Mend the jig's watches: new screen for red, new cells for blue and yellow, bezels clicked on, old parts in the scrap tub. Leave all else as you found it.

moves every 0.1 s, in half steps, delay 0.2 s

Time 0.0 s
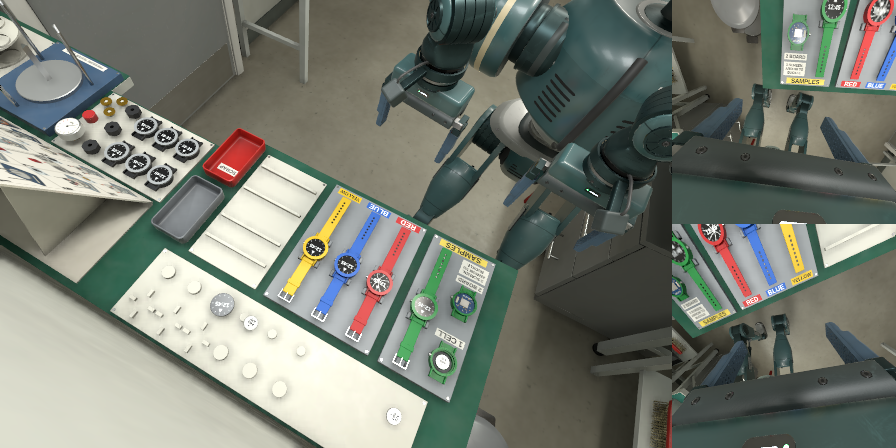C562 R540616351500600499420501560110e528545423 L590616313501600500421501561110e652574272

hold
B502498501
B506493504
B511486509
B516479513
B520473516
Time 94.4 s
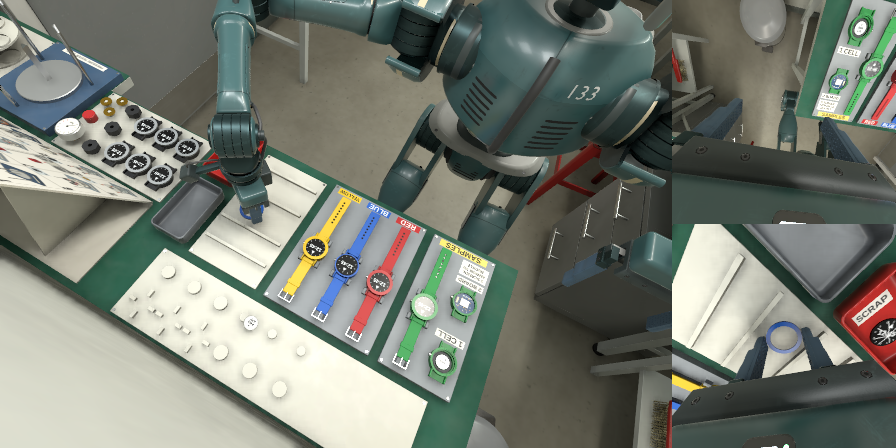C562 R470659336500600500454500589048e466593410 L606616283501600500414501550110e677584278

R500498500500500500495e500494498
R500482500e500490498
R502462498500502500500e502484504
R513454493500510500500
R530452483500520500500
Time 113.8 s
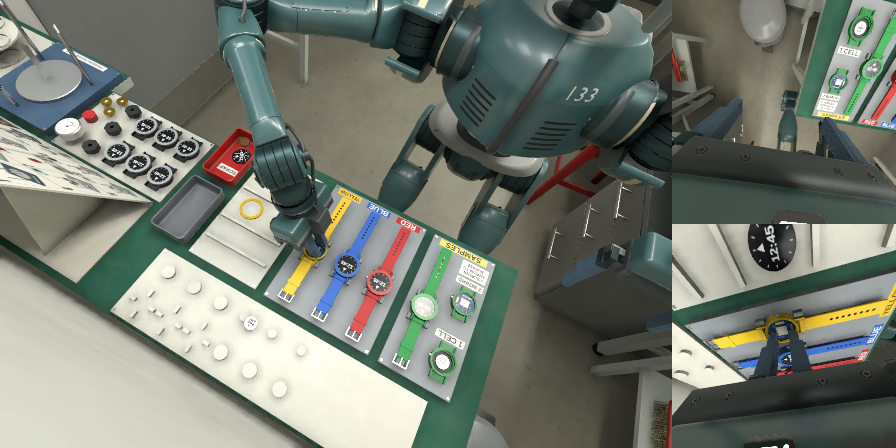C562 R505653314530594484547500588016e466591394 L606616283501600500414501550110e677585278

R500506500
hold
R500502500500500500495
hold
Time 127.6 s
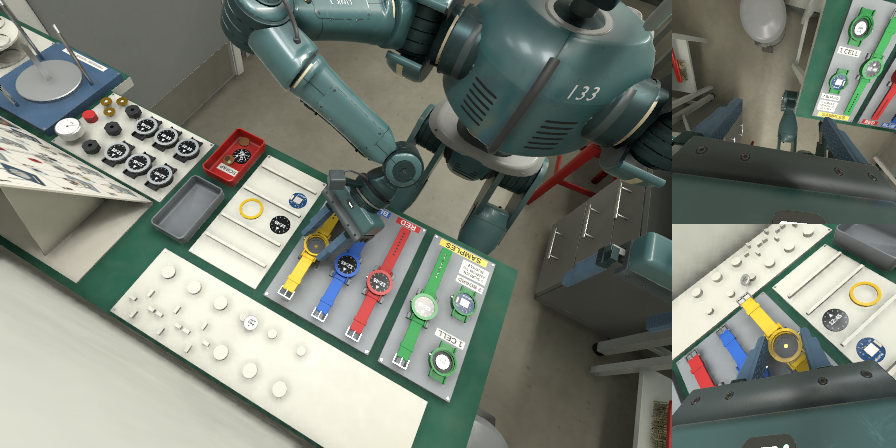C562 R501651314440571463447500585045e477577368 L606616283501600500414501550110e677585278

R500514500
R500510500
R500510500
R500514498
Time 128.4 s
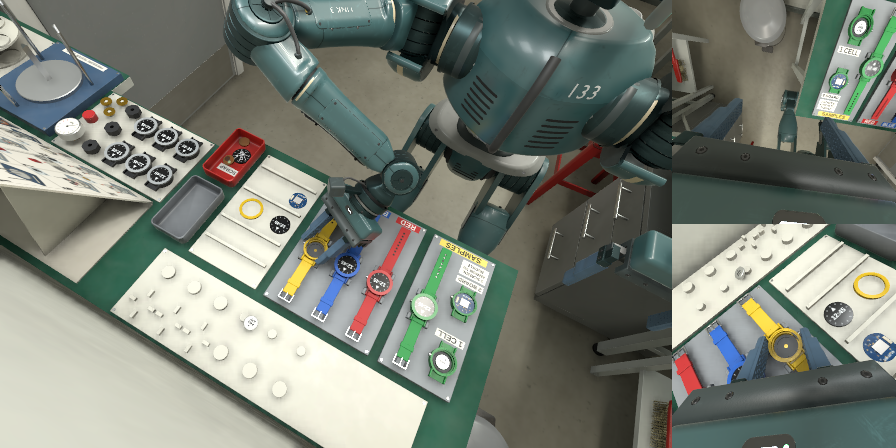C562 R501655314439570462447500585045e477581366 L606616283501600500414501550110e677584278

R502532498
hold
hold
R500522498502498496500
R500516500500500498500
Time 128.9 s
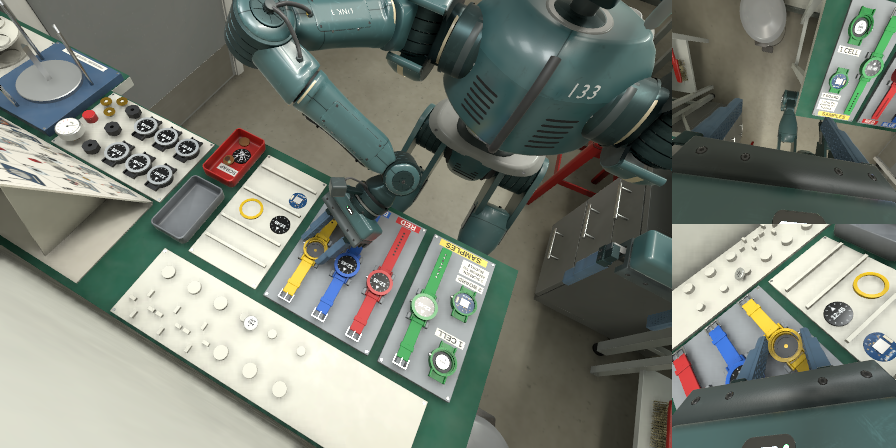C562 R501656314438568462448500585045e477581365 L606616283501600500414501550110e677585278

R500508500
R500504500502500498500
R500502500
R500502500502500498510
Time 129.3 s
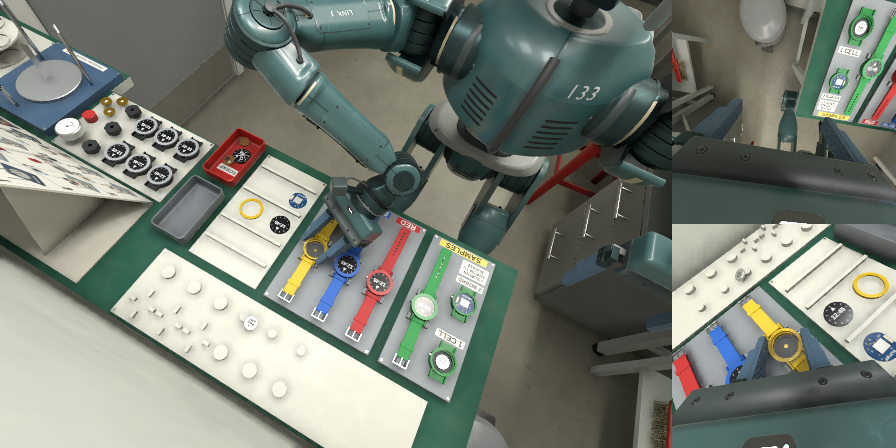C562 R501656314437568461448500585045e477581365 L606616283501600500414501550110e677585278

R500502500502500498509
hold
R500502500500500500500
R500498500
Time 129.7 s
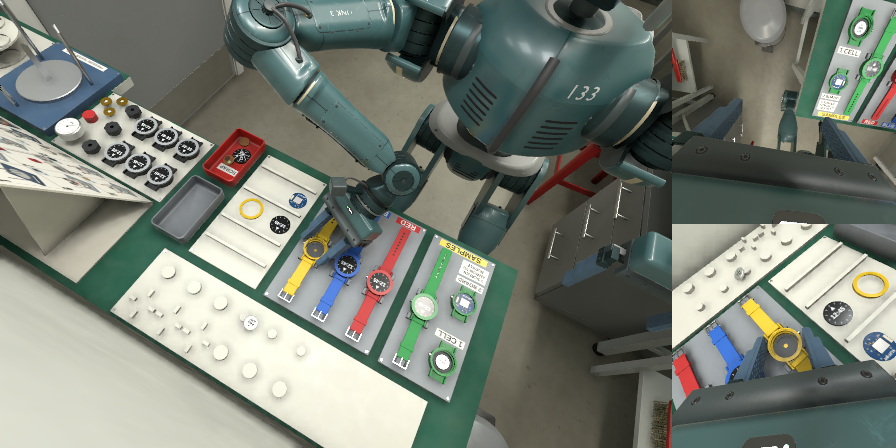C562 R501656314438569462448500585054e477581365 L606616283501600500414501550110e677585278

R500482500
R498464498500502500477
R491462487501512494500
R480468472501524490500
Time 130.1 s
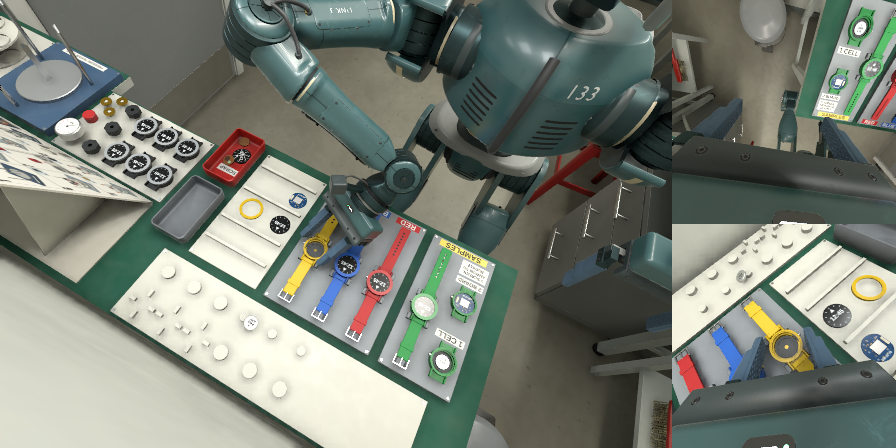C562 R501653314438569462448500585049e477580366 L606616283501600500414501550110e677585278

R470480457499536484500
R463490444500544480500
R459498438500548480500
R456500436500550480500
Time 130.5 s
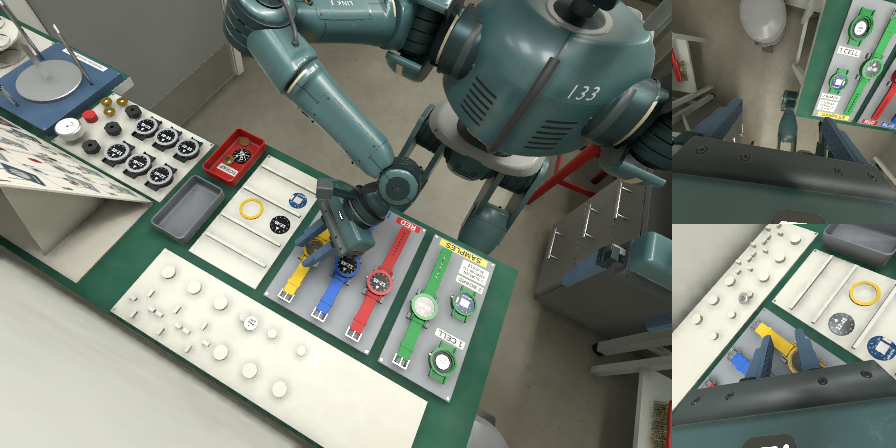C562 R496647307438574475468504595031e478577366 L606616283501600500414501550110e677585278

R456500434500552478500
R458502436498552478500
R459506440498550478500
R461510446500548480500
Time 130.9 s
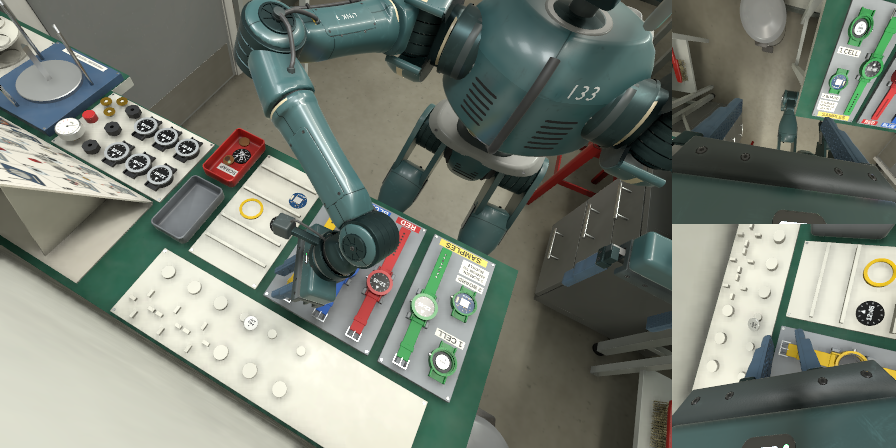C562 R486647292446584499508506600031e482581358 L606616283501600500414501550110e677584278

R468518455500546482500
R477526466499542484500
R486526481499534488500
R493524491499524490500
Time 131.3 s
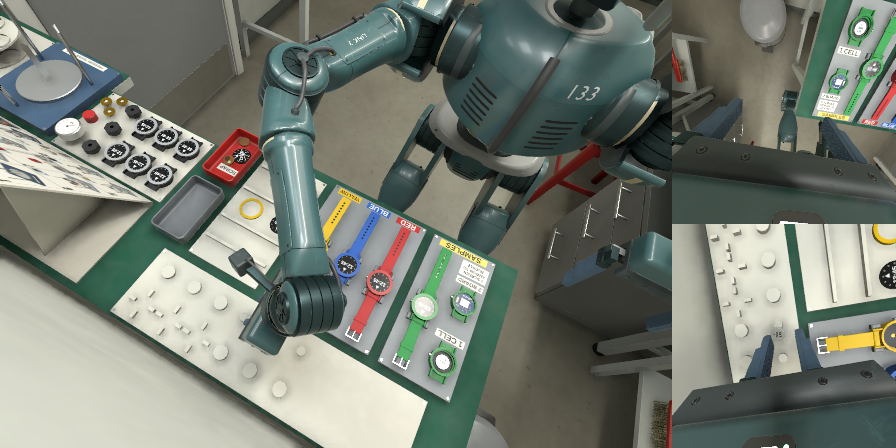C562 R479650281463591516544502590031e490588347 L606616283501600500414501550110e677584278

R496518496498514496500
R498510498
R498506500
hold
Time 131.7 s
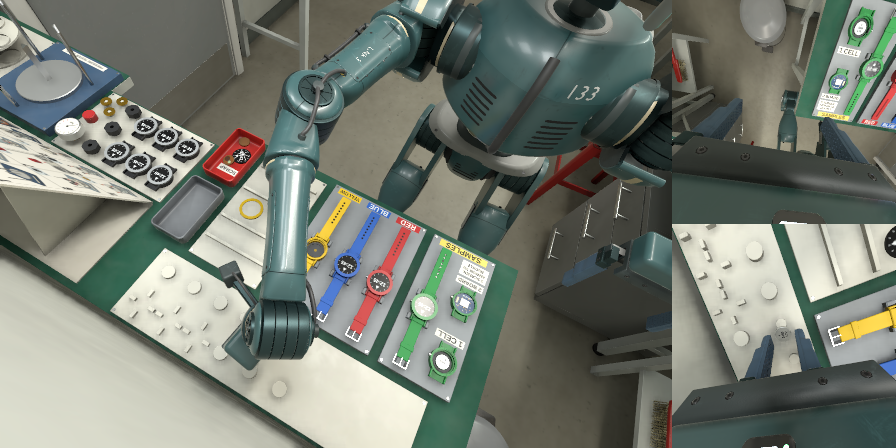C562 R477654279471593521557499582031e496594342 L606616283501600500414501550110e677584278

hold
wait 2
R496504502
R494508501
R496510502
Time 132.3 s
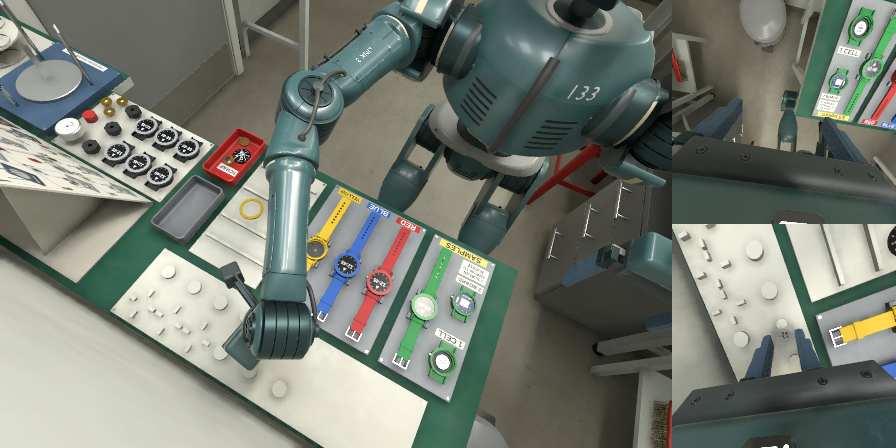C562 R477655279471593521557500582031e496594342 L606616283501600500414501550110e677585278

R500508500
R500510500
R500510500
hold
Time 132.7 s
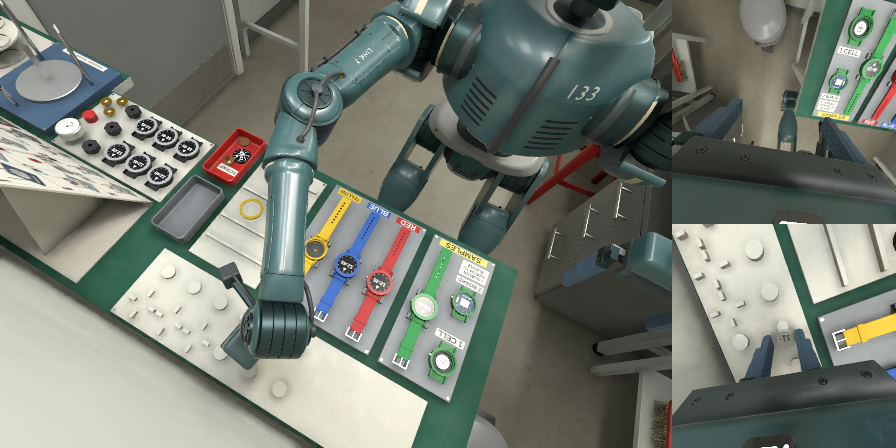C562 R476657279471593521557500582031e496595342 L606616283501600500414501550110e677585278

hold
R500500500500500500490
hold
hold
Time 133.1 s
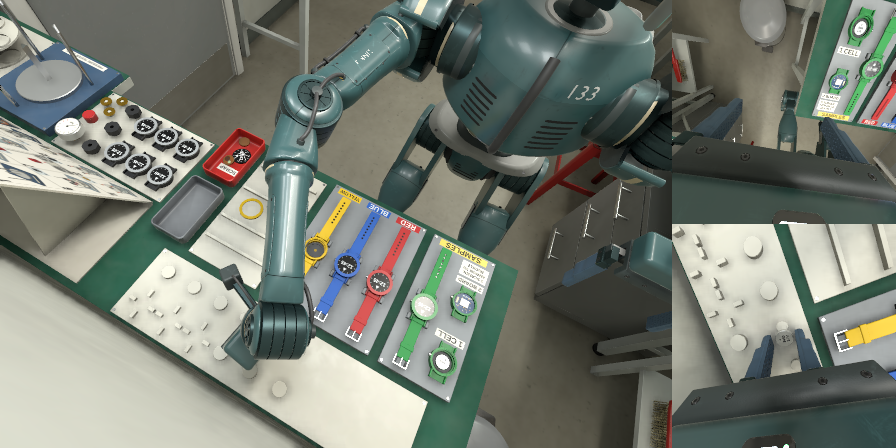C562 R476658279471593521557500582031e496596342 L606616283501600500414501550110e677585278

R500500500500500500495
R500496500
R500480500
R502464502500500498500
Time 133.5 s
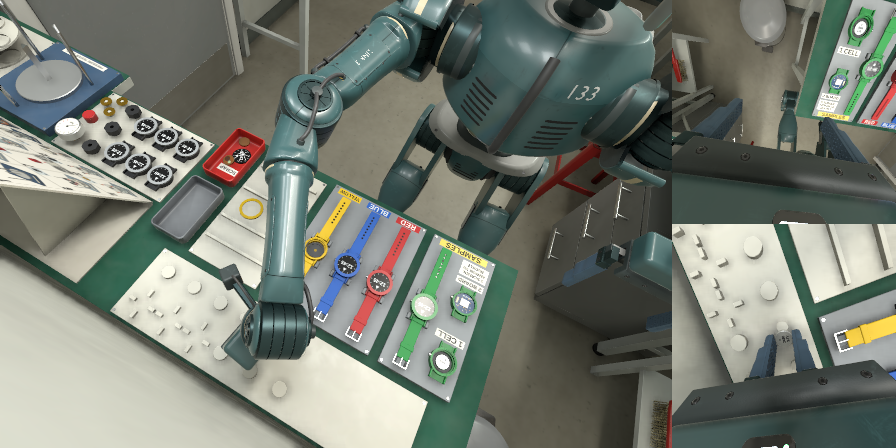C562 R476658279471593521557500582023e496596342 L606616283501600500414501550110e677585278

R511456515498498496500
R523458530495496492500
R538470552493496487500
R550484569491494485500
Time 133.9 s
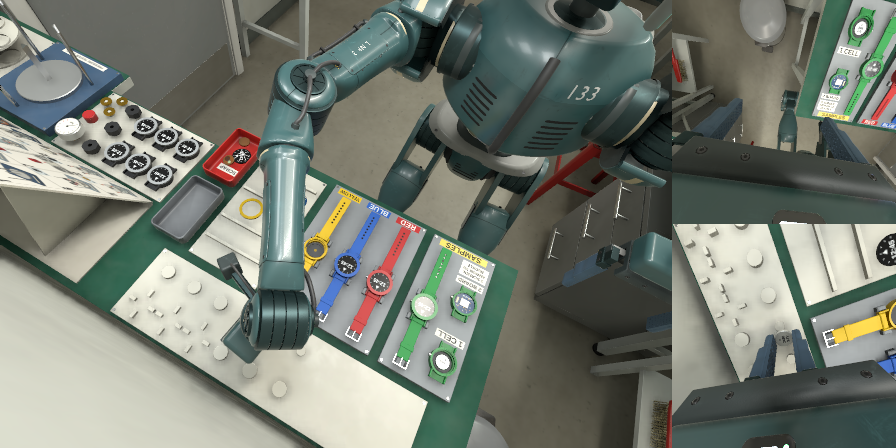C562 R478650281473594519556499583023e494592344 L606616283501600500414501550110e677585278

R557492579489494483500
R561498582489494483500e444492583
R557502577489494483500e457496573
R554506571492494481500e464504571
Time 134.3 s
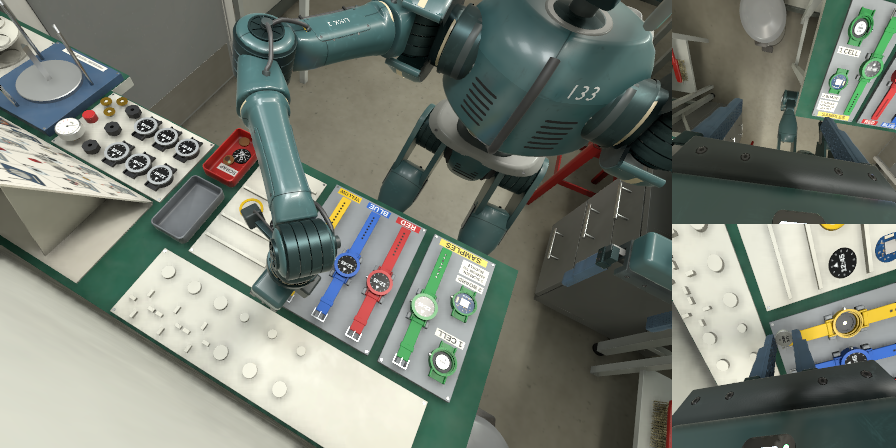C562 R489647297483598511552500585023e479587360 L606616283501600500414501550110e677585278

R547512560492494481500
R538516550493496485500
R525522532495496490500
R513524515495496492500
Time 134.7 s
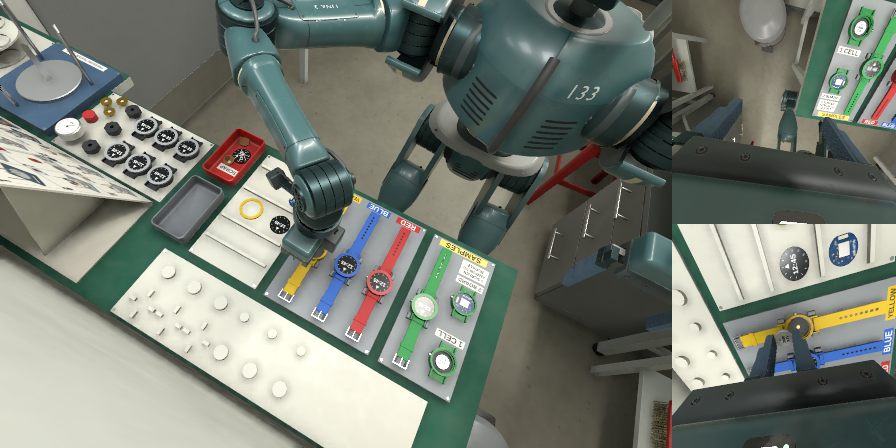C562 R501648311495600503548500588023e471588376 L606616283501600500414501550110e677585278

R505520507
R500512502
hold
hold
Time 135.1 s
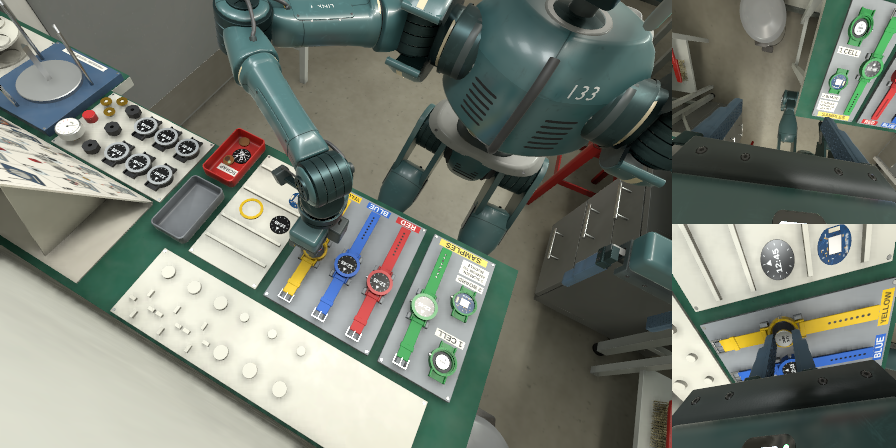C562 R503652315500600500546500589023e469591381 L606616283501600500414501550110e677585278

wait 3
R500504500
R500508500
R500510500
R500510500
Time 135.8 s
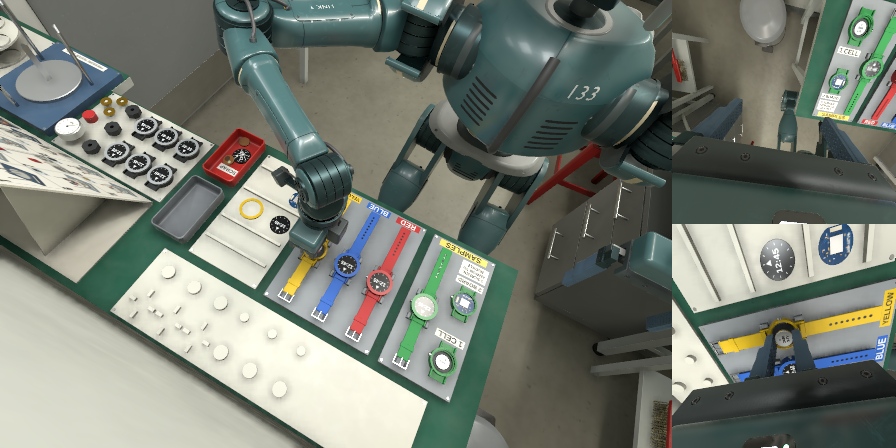C562 R503653315500600500546500589023e469591381 L606616283501600500414501550110e677585278

hold
hold
hold
R500500500500500498511
hold
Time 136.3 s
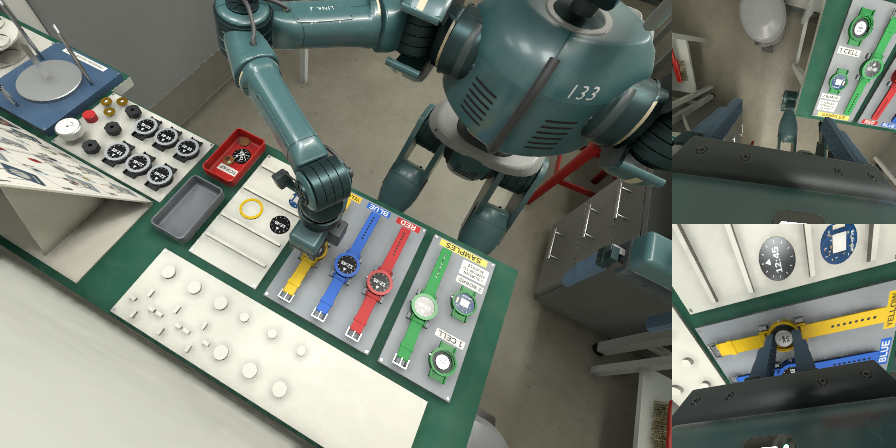C562 R503655315500600500546500589023e469592381 L606616283501600500414501550110e677585278

hold
hold
hold
hold
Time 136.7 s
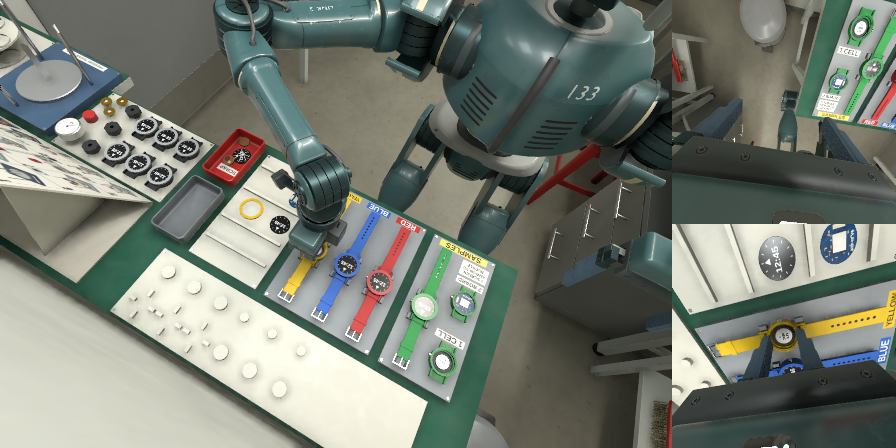C562 R503655315501600500546500589034e469592381 L606616283501600500414501550110e677585278

R500486502
R498472504500500500489
R495466514496500496500
R491468531495500490500
R483478555493500485500
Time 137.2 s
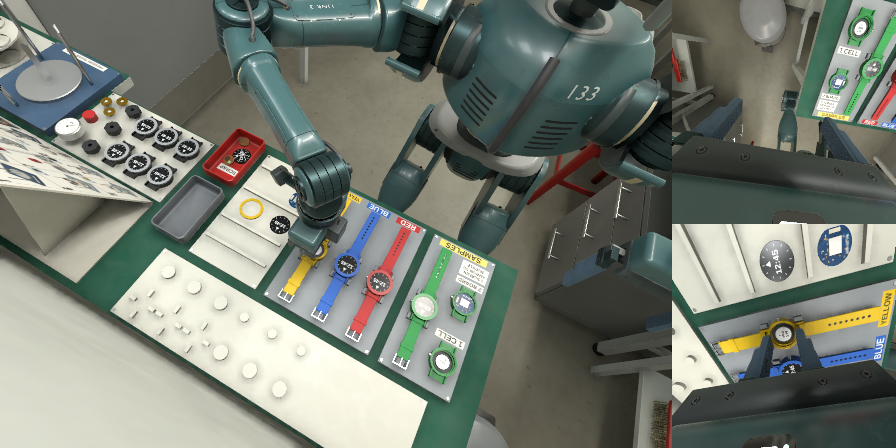C562 R503652315501600500546500589028e469591382 L606616283501600500414501550110e677585278

R478488570492500481500
R475498580490500479500
R475508582488500479500
R480522566490500479500
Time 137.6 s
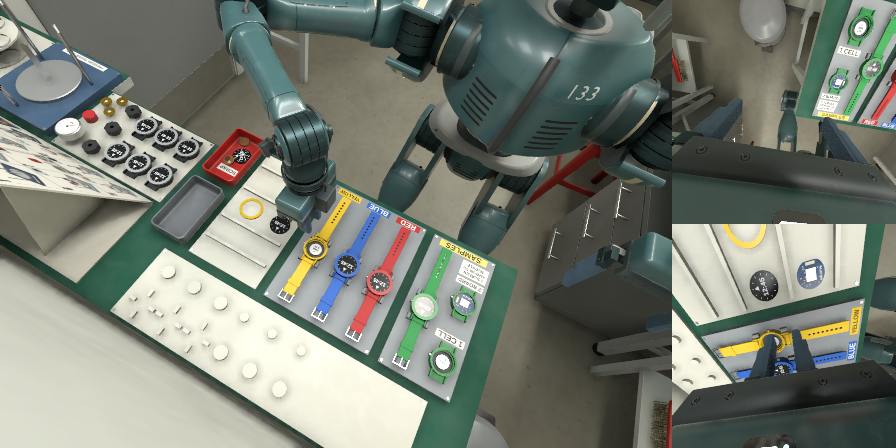C562 R500647326511599494546500589023e466592399 L606616283501600500414501550110e677585278

R486532547492500481500
R492534525493500487500
R497528512497500490500
R498520504
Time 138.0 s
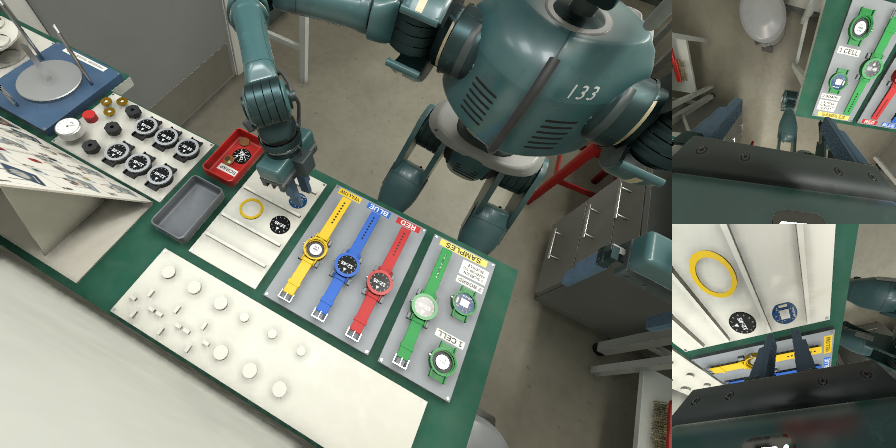C562 R495651341526596486547500588023e467596422 L606616283501600500414501550110e677585278

R498512500
hold
hold
hold
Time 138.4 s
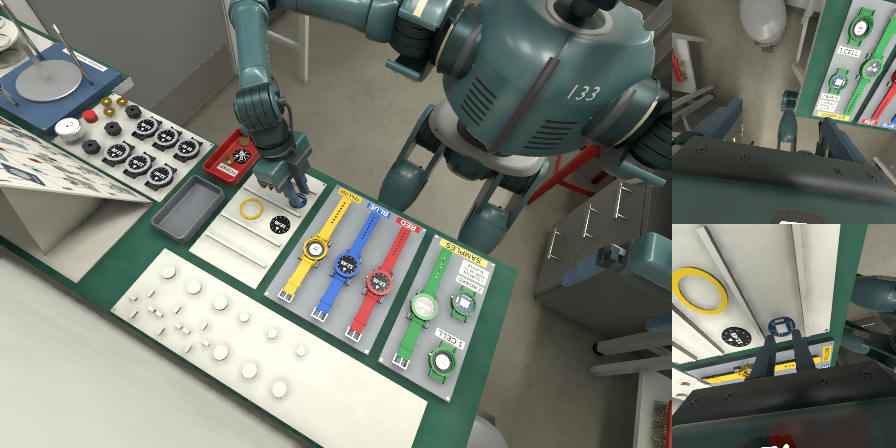C562 R495655342530594485547499589023e468597425 L606616283501600500414501550110e677585278

R500508500498500500497
R500514498
R500514500
R500510500
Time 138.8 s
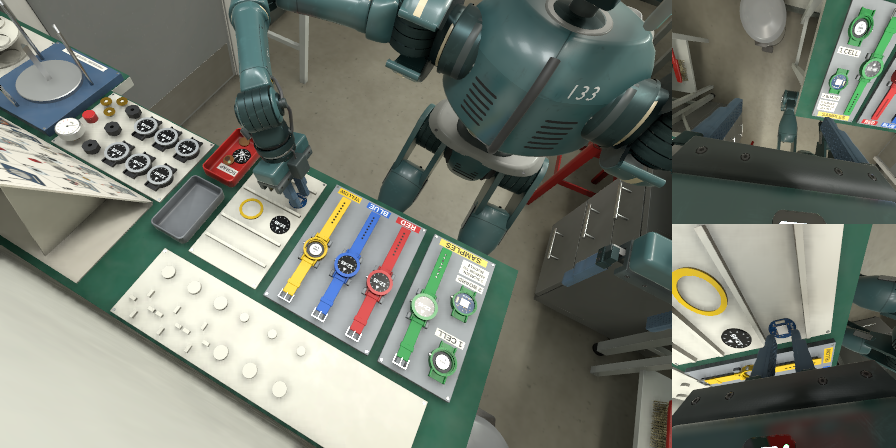C562 R495657342530594484547500588020e468598425 L606616283501600500414501550110e677585278

hold
hold
R500504500502500500491
hold
R500504500500500500500
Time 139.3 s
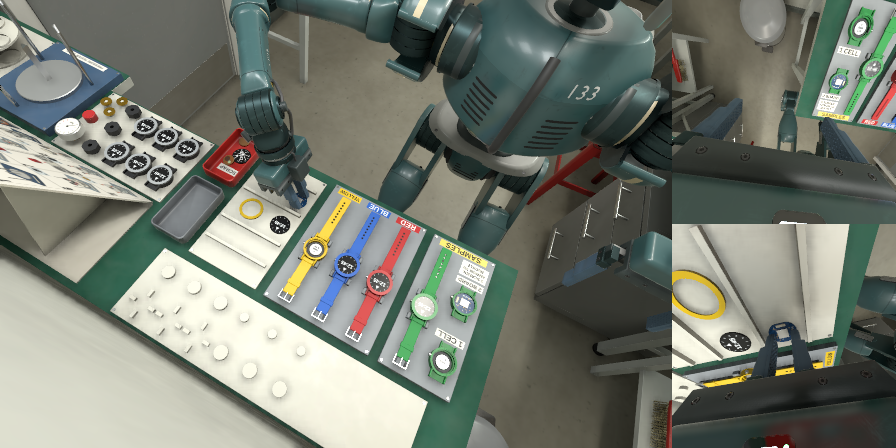C562 R495658342530594484547500589020e468598425 L606616283501600500414501550110e677584278

hold
R500500500
R500484500500500500497
R500464498
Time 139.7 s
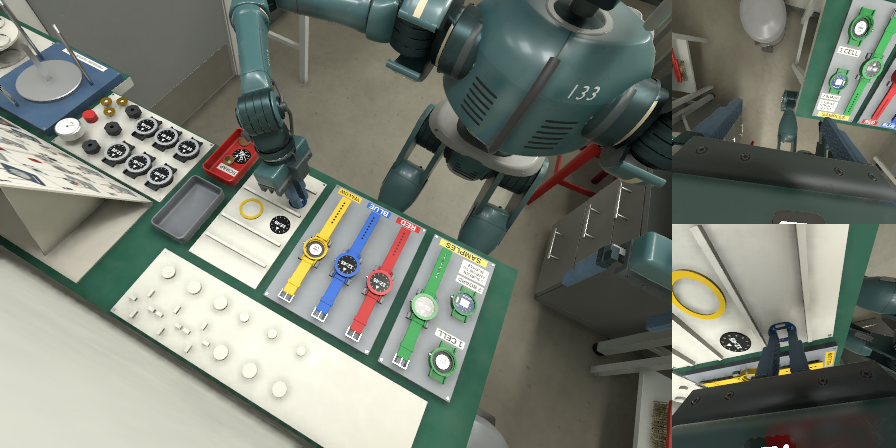C562 R495658342530594484546500589013e468598425 L606616283501600500414501550110e677585278

R505452486
R511454471e493484469 Le502500500
R519466447
R527478426
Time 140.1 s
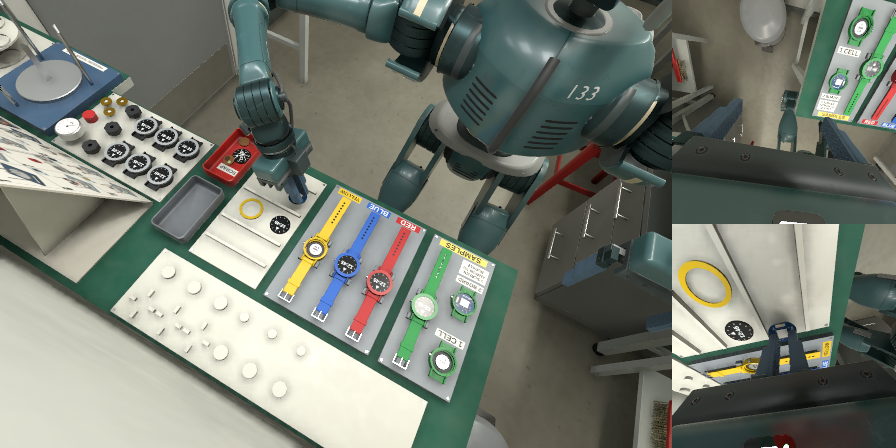C562 R495651341530594484546501589013e468597424 L606616283501600500414501550110e677585278

R531492418
R529502420
R524512434
R519518449
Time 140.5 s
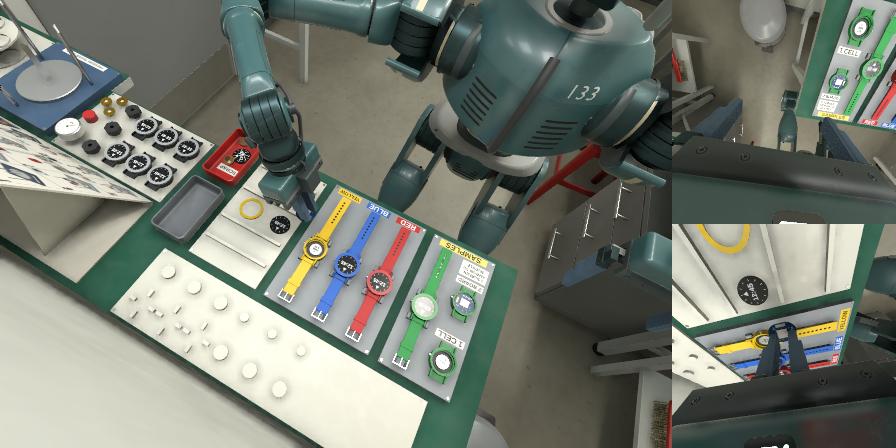C562 R500646326530594484546500589013e465594408 L606616283501600500414501550110e677584278

R513522467
R505524484
R503518494
R500510500
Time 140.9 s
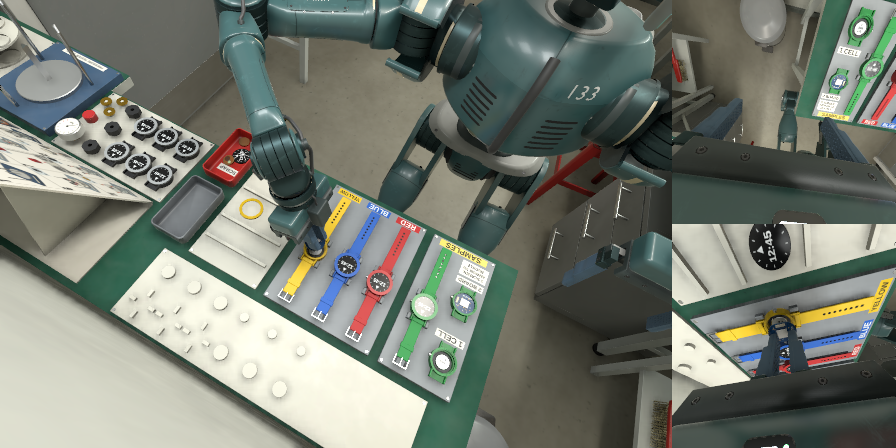C562 R504650315530594484546500589013e466595395 L606616283501600500414501550110e677584278

R498506500
R498502500
hold
hold
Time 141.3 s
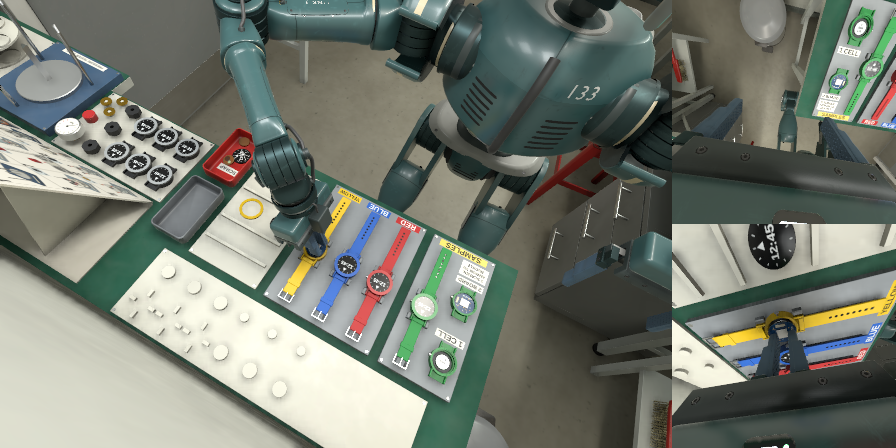C562 R505653314530594484546500589013e466596394 L606616283501600500414501550110e677584278

hold
R500506500
R500512500e500498500
R500512500e500498500
R500508500e500502500
R500508500
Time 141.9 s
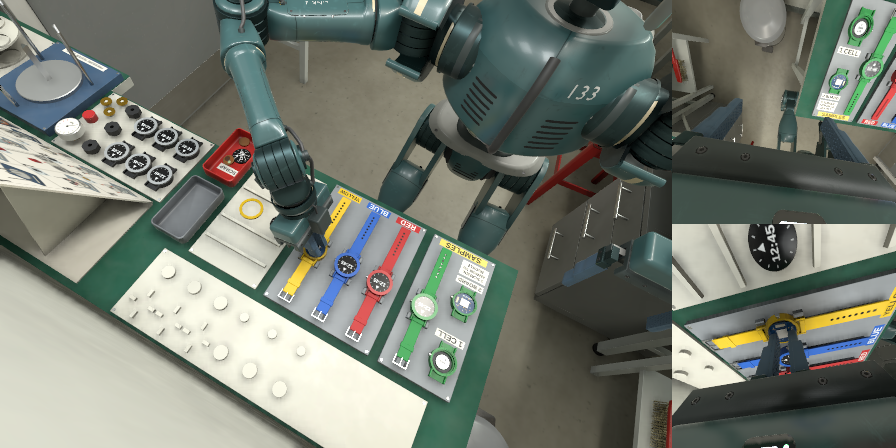C562 R505654314530594484546500589013e466596394 L606616283501600500414501550110e677584278

hold
hold
hold
R500502500500500500504
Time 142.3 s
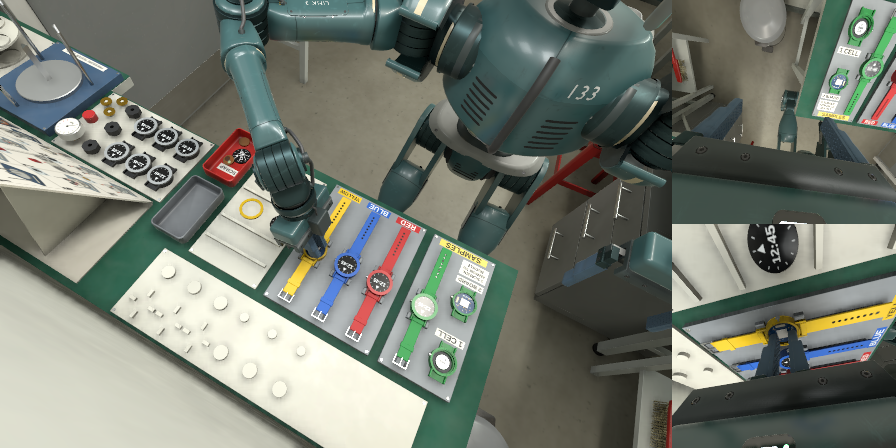C562 R505655314530594484546500589013e466596394 L606616283501600500414501550110e677584278

hold
R500496500
R500482500
R498470502500494502533
R491470507501484506500
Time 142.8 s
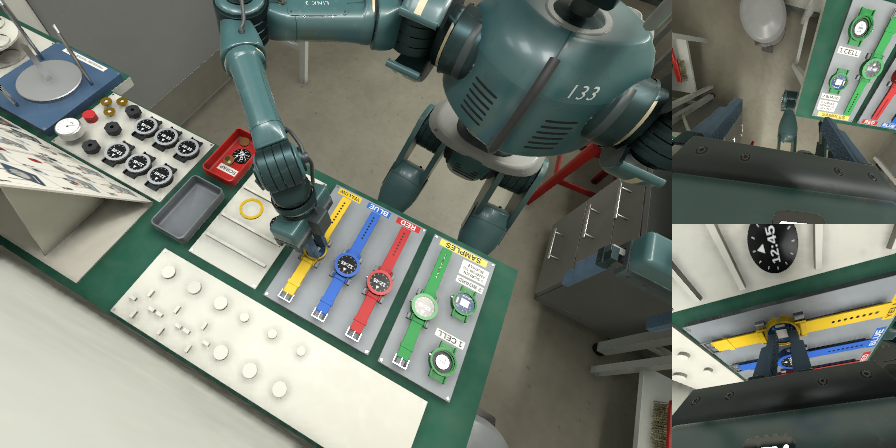C562 R505654314530594484546500589017e466596394 L606616283501600500414501550110e677584278

R478474516501470510500
R466480525501458514500
R455488534500452518500
R448496538500448520500
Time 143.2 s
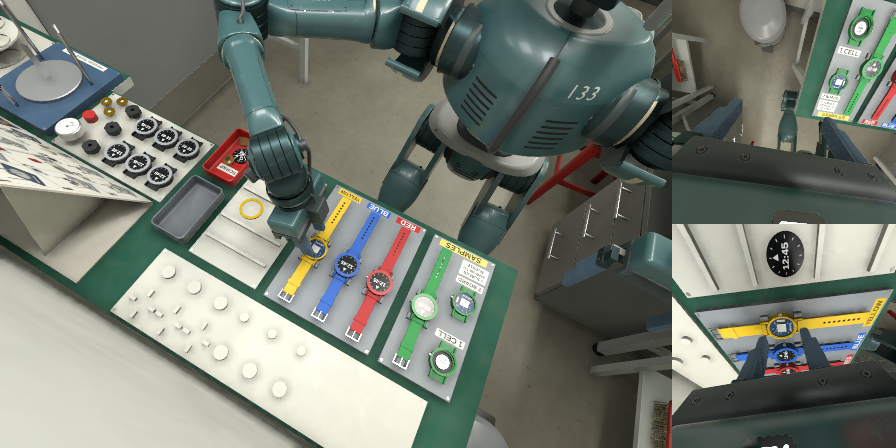C562 R501648317527596489531502595049e466594395 L606616283501600500414501550110e677584278

R448506538500448520500e498494524
R453516536500448520500e500494520
R463526529500450518500 Le502498502
R472530518500452518500
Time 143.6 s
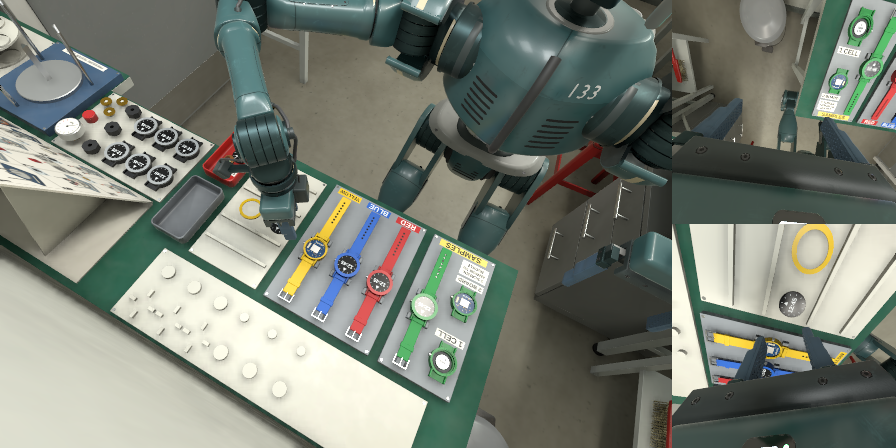C562 R490648325514599497492505600050e465593399 L606616283501600500414501550110e677584278

R485528509501460516500
R493528505501472512500
R498520502501484506500
R500512500500492502500
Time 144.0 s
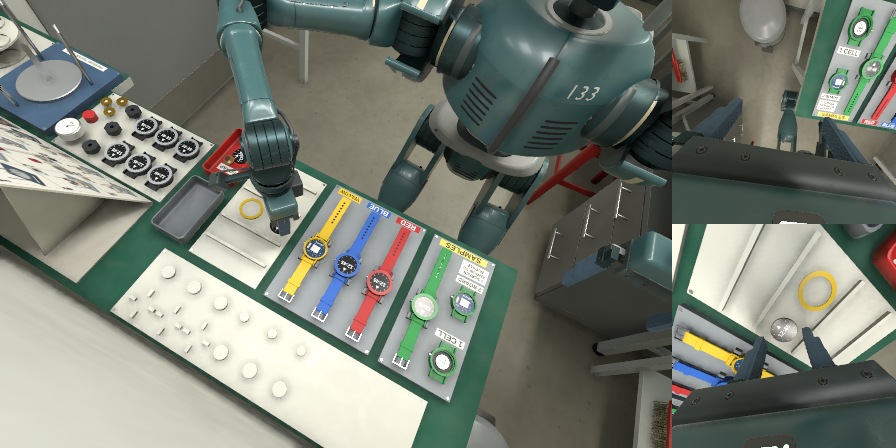C562 R485654328502600500459501591050e465593401 L606616283501600500414501550110e677584278

R500506498
R500502500
hold
hold
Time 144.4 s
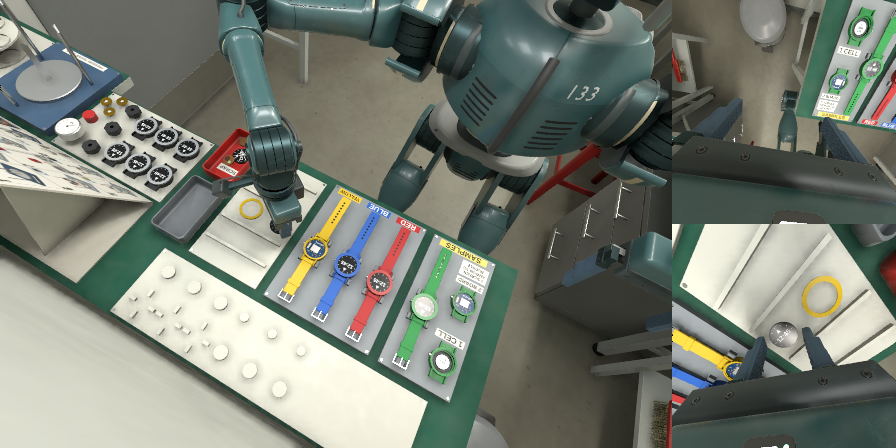C562 R485657328500600500454500589050e465594401 L606616283501600500414501550110e677584278

R500506500
R500510498
R500510498
R502510500
hold
R500502500
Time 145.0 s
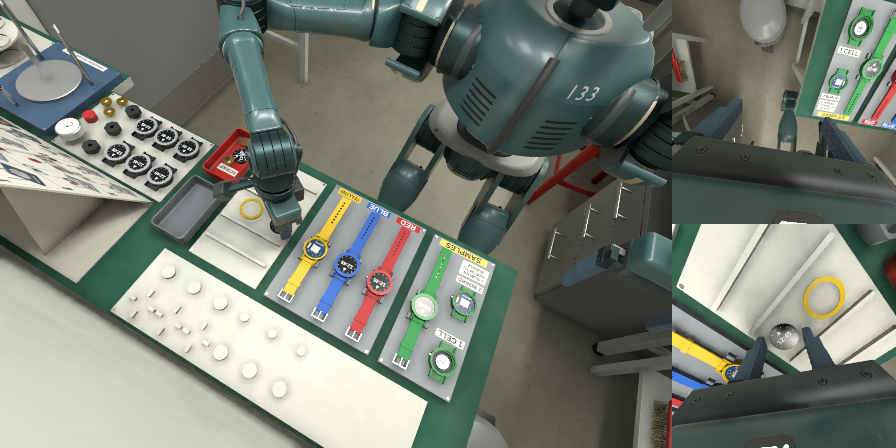C562 R485658328500600500454500589050e465594400 L606616283501600500414501550110e677584278

R500500500500500500487
hold
hold
hold
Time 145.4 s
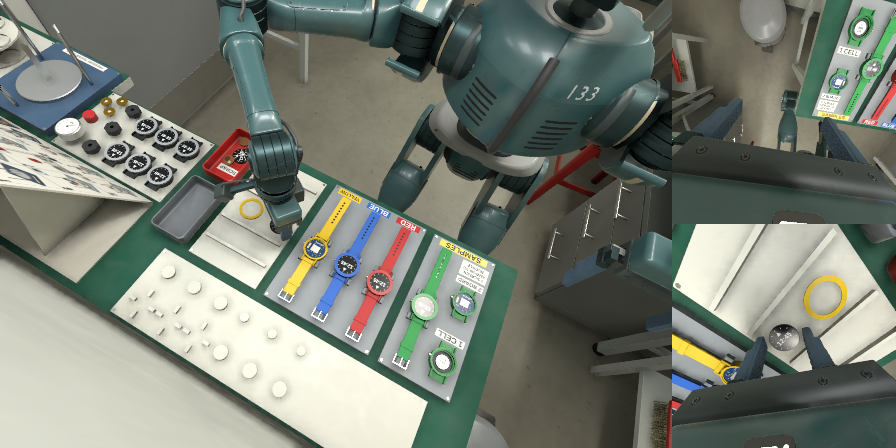C562 R485659328500600500454500589047e465594400 L606616283501600500414501550110e677584278

R500496500
R500480500500500500497
R502462498
R513452491
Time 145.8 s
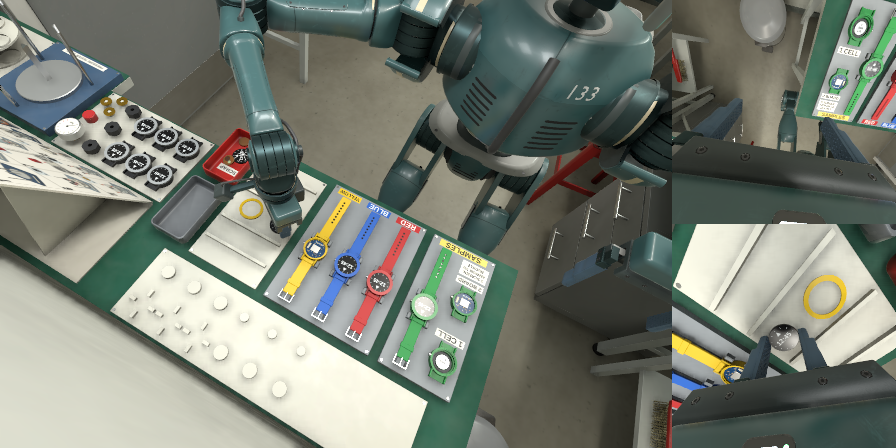C562 R485658328500600500454500589040e465594400 L606616283501600500414501550110e677584278

R528450478
R550466462
R565484452
R563502451
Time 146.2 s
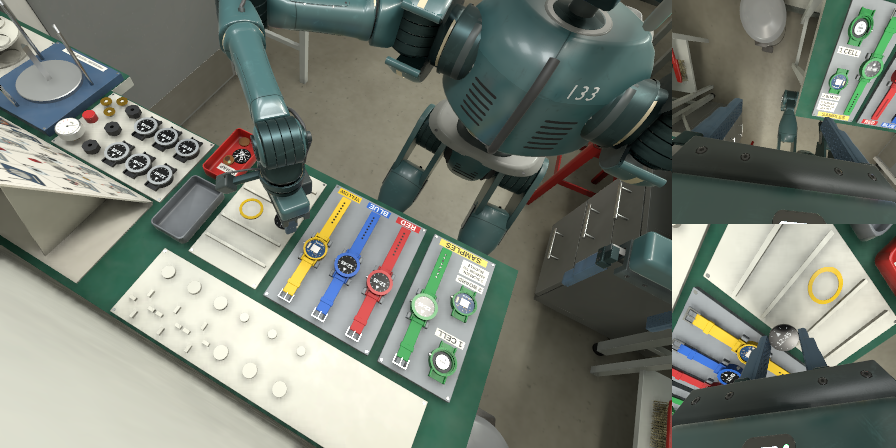C562 R489648325500600500454500589039e466591398 L606616283501600500414501550110e677584278

R550516462500498500500
R530522477
R515524489
R506520497
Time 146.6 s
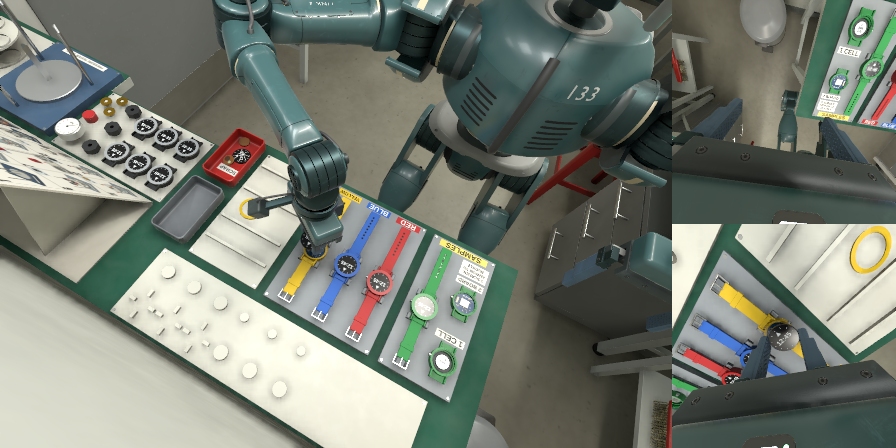C562 R502649316500600500453500588039e468591384 L606616283501600500414501550110e677584278

R502512498
R500506500
hold
hold
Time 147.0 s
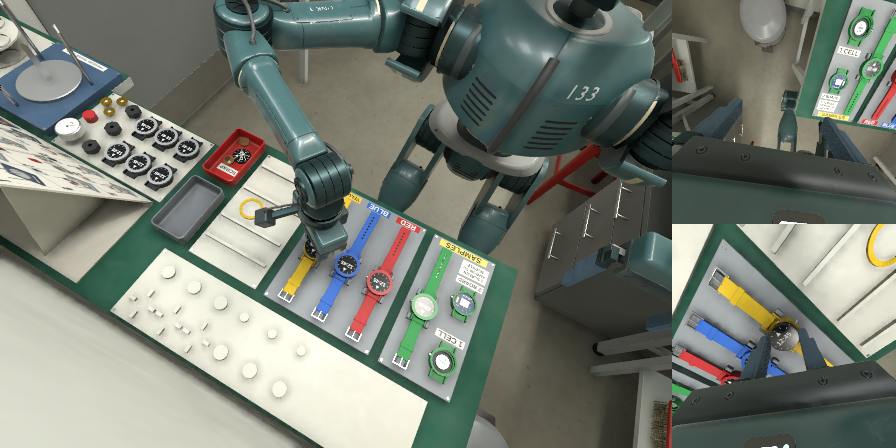C562 R503653315500600500453500588039e469592381 L606616283501600500414501550110e677584278

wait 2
R500504500
R500506502
R500508502
R500508500
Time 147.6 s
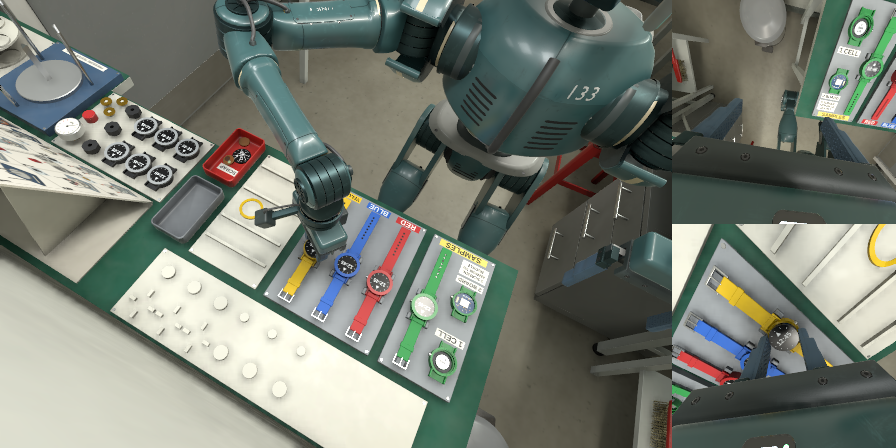C562 R503654315500600500453500588039e469593381 L606616283501600500414501550110e677584278

R500506500
hold
hold
R500502500500500500506
hold
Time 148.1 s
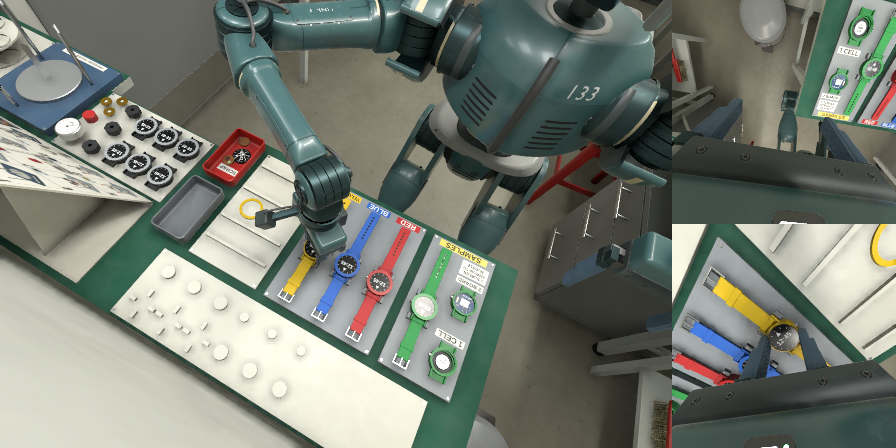C562 R503655315500600500453500588039e469593382 L606616283501600500414501550110e677584278

hold
hold
R500494498
R502480498
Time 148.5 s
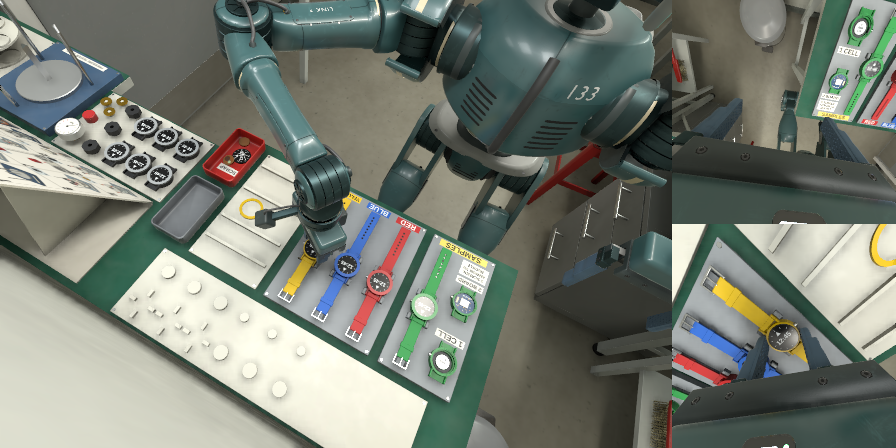C562 R503655315500600500453500588045e468593382 L606616283501600500414501550110e677584278

R494470503500500500509
R481468514
R462472525
R442482537e489488555
